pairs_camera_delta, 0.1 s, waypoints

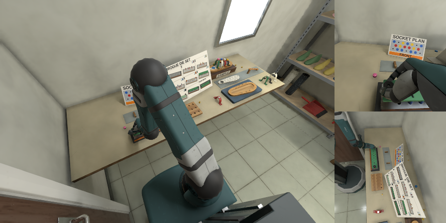R -211 116 862, -55 54 64, -7 -79 61, 10, tips 20 29 123, 15 64 125, 7 45 62. Base. Head -23 52. Camera 1621, 0 -62 -79

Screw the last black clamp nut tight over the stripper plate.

position x=+4 y=+0 z=-1 rotation rx=-0.4 ry=-0.1 rz=+2.6 grip=-10 thumb thumb_x=+4 thumb_y=+16 thumb_z=-5 index index_x=+3 index_y=-20 index_z=-7 middle middle_x=+0 middle_y=-1 middle_z=+1 | base forward=+0 left=+0 turn_left=+0.0 | head pan=+0.1 tilt=+0.1
